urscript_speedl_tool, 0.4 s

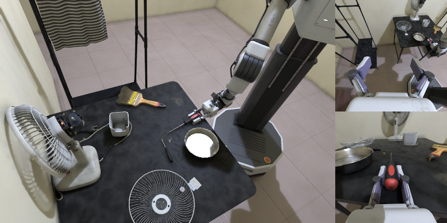R 201 776 611, -81 7 -58, -58 0 81, 25. L 845 339 278, -81 51 -28, -31 2 95, 96. Camera 1533, 8 77 64, 100 -10 0

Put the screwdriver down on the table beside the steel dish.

speedl(in_tool([-0.004, 0.000, -0.001, 0.00, 0.00, 0.00]), a=5) # right
rq_move(122) # right
speedl(in_tool([0.000, 0.000, -0.001, 0.00, 0.00, 0.00]), a=5) # left
rq_move(0) # left
